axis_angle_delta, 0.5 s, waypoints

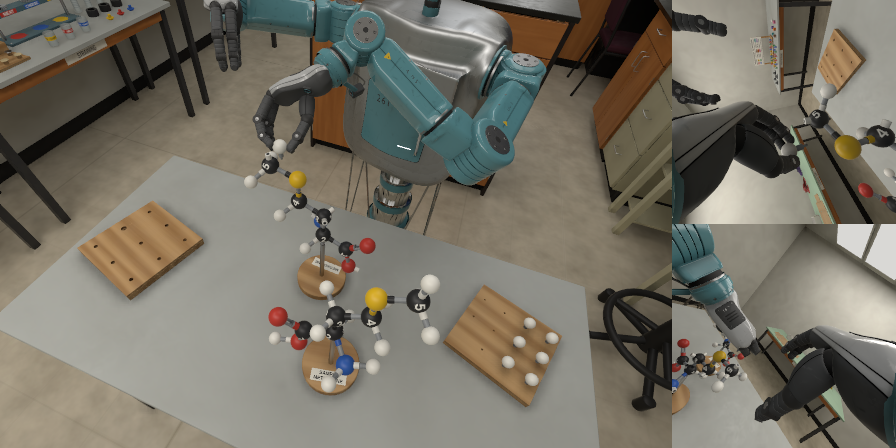R 520 -158 485, 28 28 -92, 68 61 40, 89, tips 15 -5 125, 24 98 126, 7 99 125. L 565 -12 405, 73 33 -60, -43 90 -4, 18, tips 16 -30 124, 24 -63 125, 6 -65 125. Base. Camera 918 338 779, -54 -35 -77, -59 81 5

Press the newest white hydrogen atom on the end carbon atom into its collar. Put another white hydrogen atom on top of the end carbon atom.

right position: 0.0 0.0 0.0; gripper: 8.8; thumb: 0.0 -0.1 0.0; index: 0.0 0.0 0.0; middle: 0.0 0.0 0.0
left position: -0.6 -4.0 -0.3; rotation: 0.43 -0.22 -0.87 14.0; gripper: 0.3; thumb: 0.1 -0.8 -0.2; index: -0.1 0.4 -0.1; middle: 0.0 0.4 -0.1
base: 0.0 0.0 0.0
